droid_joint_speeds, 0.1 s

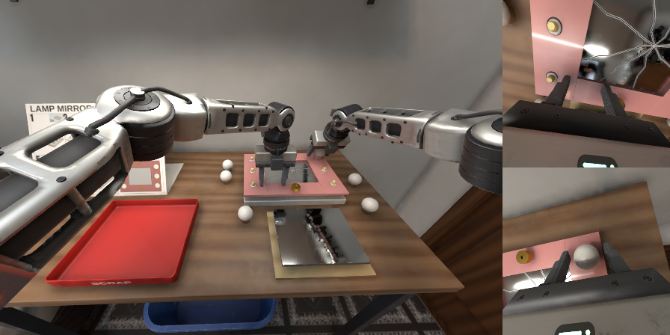R joints 98 18 -117 45 -77 48 20, 714 -195 846, 53 7 -85, 13 -99 0, 62. L joints 101 -3 -113 52 113 -79 58, 537 -17 832, 0 0 -100, 14 -99 0, 58. Torso joints 287. Base. Head 6 36. Camera 125 9 1177, 81 8 -58, 10 -100 0

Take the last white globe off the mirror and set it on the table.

[-0.01, -0.02, 0.00, -0.02, -0.01, -0.03, 0.01, 0.73, 0.00, 0.00, 0.00, 0.00, 0.00, 0.00, 0.00, 0.47, 0.000, 0.000, 0.000, 0.00, 0.00, 0.00]
